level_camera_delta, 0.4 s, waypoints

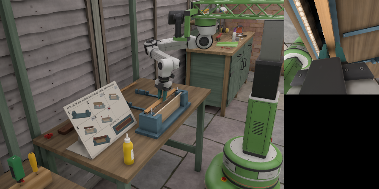R 98 666 1478, -9 99 5, -84 -11 53, 24. Base. Camera 800, -2 39 92, 100 4 0

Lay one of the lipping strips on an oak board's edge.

R502505498497500494476
